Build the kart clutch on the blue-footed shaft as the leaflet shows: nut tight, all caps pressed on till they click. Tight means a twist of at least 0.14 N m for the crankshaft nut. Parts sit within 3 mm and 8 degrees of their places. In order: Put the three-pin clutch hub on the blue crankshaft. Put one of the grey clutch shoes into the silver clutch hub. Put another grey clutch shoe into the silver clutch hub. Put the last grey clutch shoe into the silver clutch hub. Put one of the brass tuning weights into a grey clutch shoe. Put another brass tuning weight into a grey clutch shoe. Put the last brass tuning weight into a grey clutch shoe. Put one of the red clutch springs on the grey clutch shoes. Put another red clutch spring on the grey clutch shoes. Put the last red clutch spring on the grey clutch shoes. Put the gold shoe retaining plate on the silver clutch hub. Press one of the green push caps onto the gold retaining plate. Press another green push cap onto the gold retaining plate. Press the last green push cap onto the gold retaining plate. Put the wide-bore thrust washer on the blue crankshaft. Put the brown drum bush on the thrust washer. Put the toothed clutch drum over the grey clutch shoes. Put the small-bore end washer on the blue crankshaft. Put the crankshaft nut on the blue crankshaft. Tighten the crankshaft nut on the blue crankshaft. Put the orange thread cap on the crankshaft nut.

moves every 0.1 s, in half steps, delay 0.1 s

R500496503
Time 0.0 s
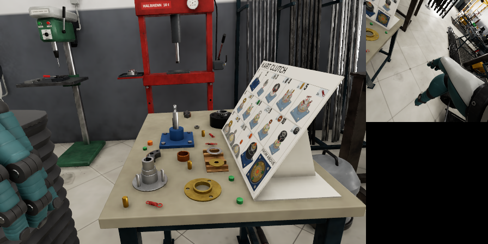C519 R457530291500600500599500485096t515488623i521606624m504606625r487607622l472604602e361449274

R500492503
R497478503e496488499
R497462503e496470499
R497444503e496450502
R499440504e499442504
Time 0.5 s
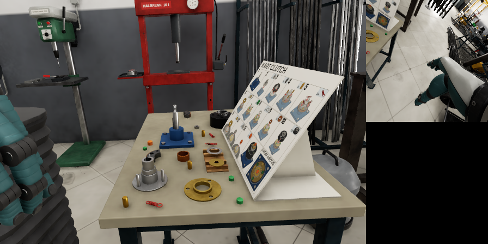C519 R457524291500600500599500485096t515488623i521606624m504606625r487607622l472604602e360443275

R500442503e499446504
R500454503e500454500
R502458501e501458498
R500458503e500458497
R500452503e500456500
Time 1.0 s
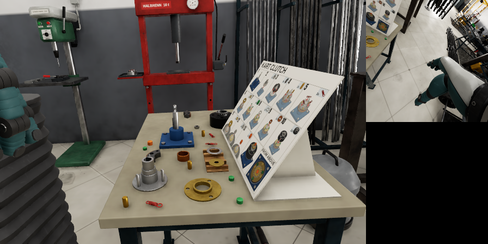C519 R457513291500600500599500485096t515488623i521606624m504606625r487607622l472604602e361429277

R499456504e500460497
R500458503e501462496
R500468503e504468493
R500480503e504480493
R500494503
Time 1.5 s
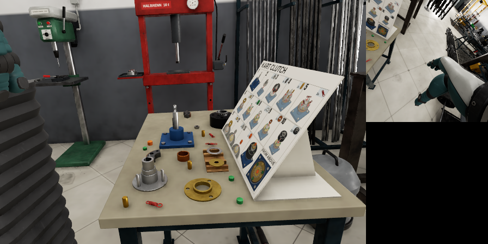C519 R457504291500600500599500485096t515488623i521606624m504606625r487607622l472604602e362419277

hold
hold
hold
hold
hold
R500494500
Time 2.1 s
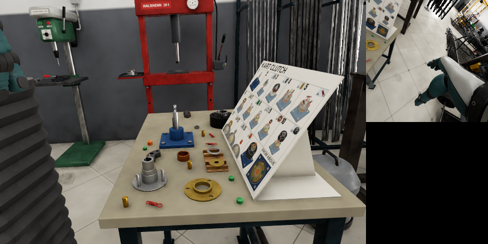C519 R457504291500600500599500485096t515488623i521606624m504606625r487607622l472604602e362419277

R501492496498500499500
R502490488497502497500
R501488483495502493500
R501486477494504492500
R502482470494504492500
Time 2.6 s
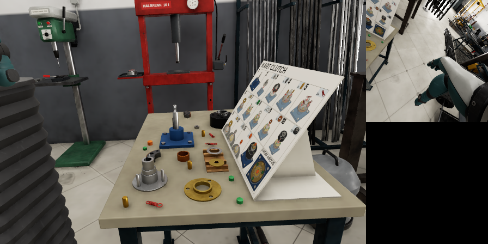C519 R457503288503600498599496483096t515488623i521606624m504606625r487607622l472604602e359423274

R503480463491506492500
R502478460491506489500
R502478454489508488500
R500476448489510488500
R498478443488512490500
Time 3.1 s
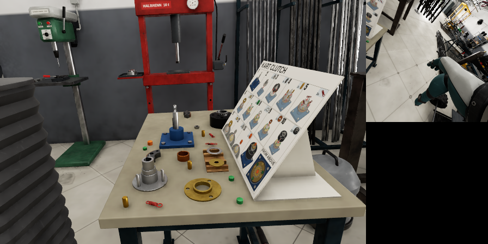C519 R458498277511599490597487478096t515488623i521606624m504606625r487607622l472604602e352432269

R495478441486512488500
R495480438488514487500
R493484437488516487500
R489488436489520488500
R486492436488522490500
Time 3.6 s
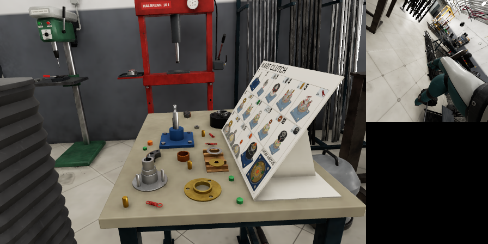C519 R456495260519596478591475468096t515488623i521606624m504606625r487607622l472604602e345450264

R485496437489522491500
R482500440491524492500
R481508445492526494500
R480514449494526495500e507614511
R482518453497526497500e516618519
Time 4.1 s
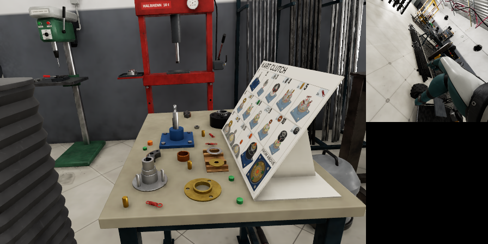C519 R452496245519593468581467453096t515488623i521606624m504606625r487607622l472604602e343474264

R484522460501528496500e525620526
R488526464503530497500
R492530469505530497500
R498532477508530496500
R503532484510530495500
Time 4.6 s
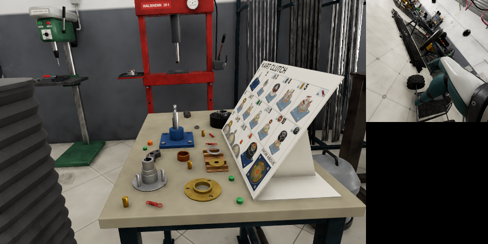C519 R449503236515593468567467434096t515488623i521606624m504606625r487607622l472604602e352500272

R511536493512528495500
R517536501514526496500
R525536513516524500500
R530534523516522500500
R537534534517518501500
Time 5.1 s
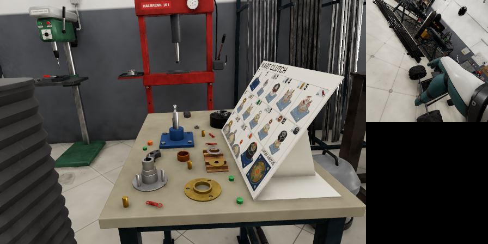C519 R453512237511597477550475417096t515488623i521606624m504606625r487607622l472604602e370516286

R540528542516516503500
R541524550516512503500
R542518556515510504500
R542514559513508506500
R542506562512506505500
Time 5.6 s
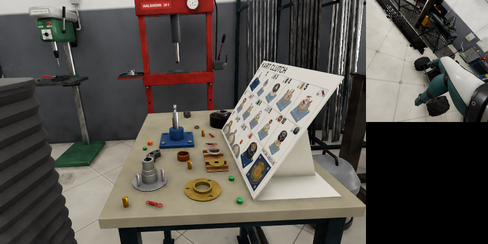C519 R463519249506599489542487410096t515488623i521606624m504606625r487607622l472604602e388520301

R538502564512504505500
R535498561509502505500
R530496557509502505500
R527494552507502504500
R524492546507500504500
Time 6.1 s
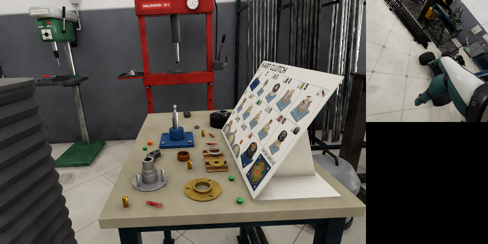C519 R472519264502600498540497408096t515488623i521606624m504606625r487607622l472604602e401518313

R519492540505500504500
R514492533
R509492523502500501500
R506494515
hold
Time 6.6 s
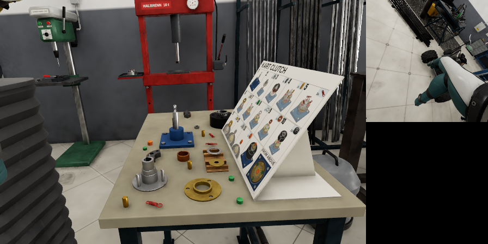C519 R475519270500600500540500408096t515488623i521606624m504606625r487607622l472604602e405516318

R497496503
hold
R497496503
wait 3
R496494505
R496492505
hold
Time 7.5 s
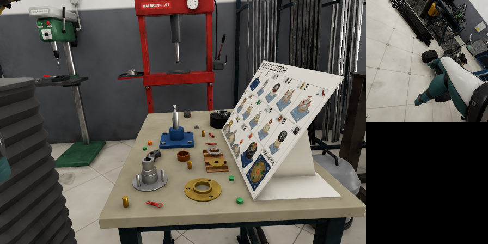C519 R475518270500600500540500408096t515488623i521606624m504606625r487607622l472604602e405516319

hold
R499496504
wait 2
Rr500497501
Ri501500500m501500500r500476499l501488505
Ri502500500m502500500r501442481l504457504
Ri502500500r502441455l507438480
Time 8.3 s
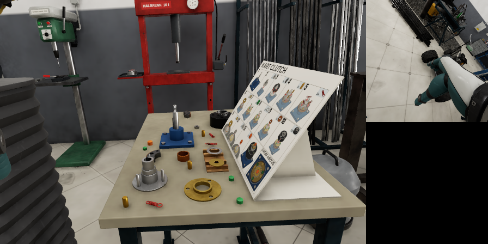C519 R475518270500600500540500408096t515488623i522605624m505606625r487589622l473596606e406516319

Rr502464451l505452456
Rr501490469l502480458
Rr501499490l501498479
Rr501500498
Rr501500498l501500498 B500501501
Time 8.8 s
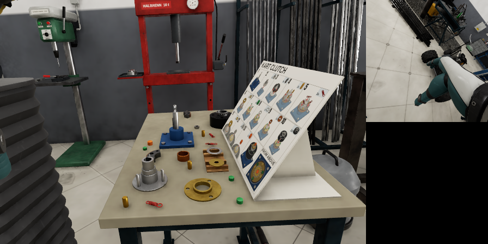C519 R475518270500600500540500408096t515488623i523606624m506606625r490539571l479538563e406516319

Rr500500498 B500506503
R497496503r500500498l500500498 B501515507
Rr500500498 B502525512
B502535518
Rl500501499 B502544523
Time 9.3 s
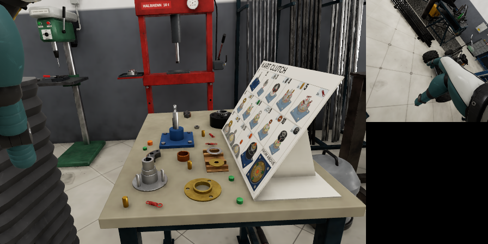C519 R479518279500600500542500409096t515488623i523606624m506606625r490539568l479538561e410516330

Rr500501499 B502552527
B502558530
B502564532
B503568534
B503571536
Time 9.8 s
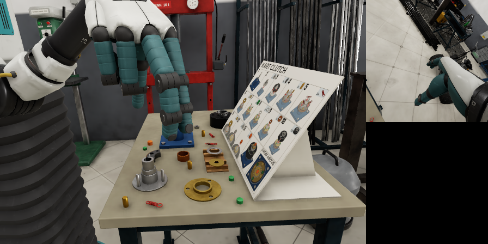C519 R497518328500600500552500415096t515488623i523606624m506606625r491540566l479539560e421517366

B502573538
B502572537
B502571536
B503569535
B502566534
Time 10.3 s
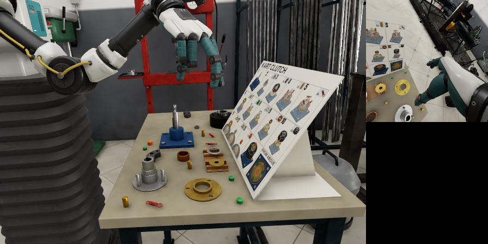C519 R509518379500600500562500422096t515488623i523606624m506606625r491540566l479539560e430517412

B502559531
B502554527
B502547524
B502537519
B502528515
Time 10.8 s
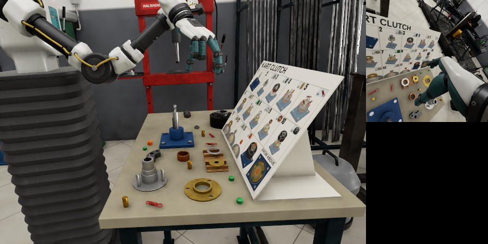C519 R514518423500600500570499428096t515488623i523606624m506606625r491540566l479539560e432517445

R500498494502500501500 B501519510
B500509505
hold
hold
hold
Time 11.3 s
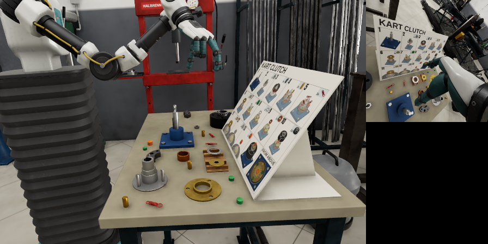C519 R515518433500600500572500430096t515488623i523606624m506606625r491540566l479539560e432516451

hold
hold
hold
R496496502
hold
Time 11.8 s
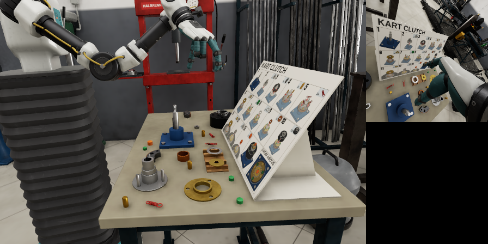C519 R515518433500600500572500430096t515488623i523606624m506606625r491540566l479539560e432516452

hold
hold
R484510484500508500500t500503501i500496501m500496500
R470524464500516500500t500512501i500485501m500488500
R454544440500524500500m500488500
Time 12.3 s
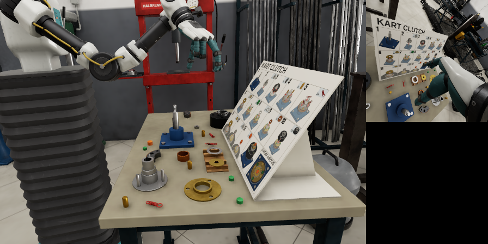C519 R513520430500600500568500427092t515492624i523599626m506601625r491540566l479539560e430518449

R445552425500530500500t500512500i501489500m500488500
R438560416500534500500t500511500i501489500m500488500
R434564410498536499500t500513500i500489500m500488500
R431566411498536499500t500506500i500499500m500498500
R433566412500536500500t501519498i499493499m500492498r500500498l500500498
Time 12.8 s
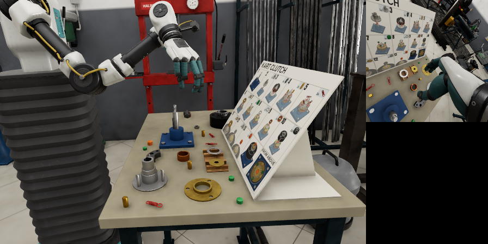C519 R500534412500600500549500413057t515510624i524581626m506583625r491540566l479539560e416527431

R433564412499536502500t500503500i500497500m500497500r500500499l500500499
R434564410499536502500t501518497i499488498m500489498r499500498l500500499
R438560416500534500500t499494501i500501500m500500501r499500501l500500501
R441556421500532500500r500500501
R446552428500530500500t499490501
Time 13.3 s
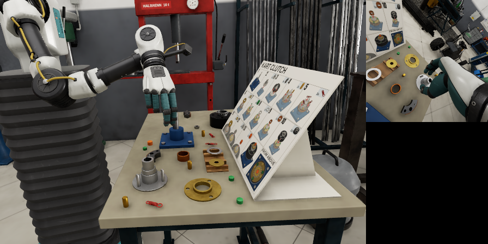C519 R485550391500600500521500402041t515521624i523576625m506577625r490540565l478539559e401526411

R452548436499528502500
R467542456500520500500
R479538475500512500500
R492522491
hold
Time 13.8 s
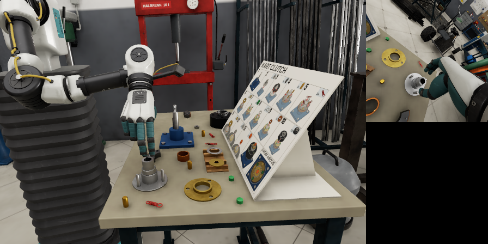C519 R476561379500600500504500400050t515514624i523579625m506580625r490540566l478539559e394524405

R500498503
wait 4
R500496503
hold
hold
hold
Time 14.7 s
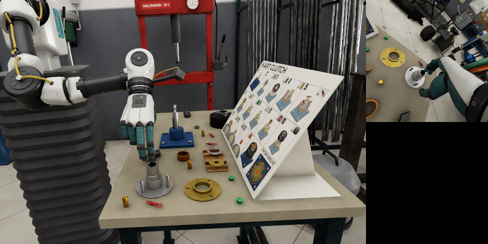C519 R476562379500600500504500400050t515514624i523579625m506580625r490540566l478539559e394524405

R501476498500498500500
R504456493500496500500
R507444480498494499500
R509456471500490500500
R509488471500490500500
R505524478
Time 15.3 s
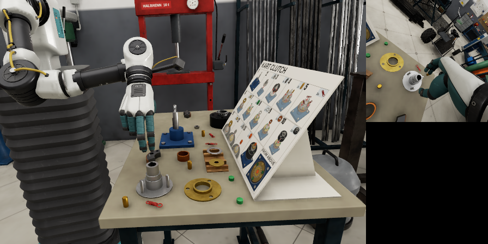C519 R478554374500600500510500401050t515514624i523579625m506580625r490540566l478539559e395518399

R503542490500496500500
R502536494
R501520498
hold
hold
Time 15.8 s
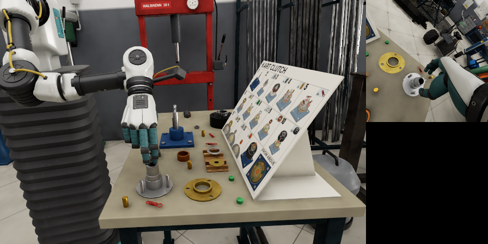C519 R479561372500600500512500401050t515514624i523579625m506580625r490540566l478539559e394520401

hold
R499510502500508500500
R499524502500514500500
R499532502500516500500
R499530502498512499500
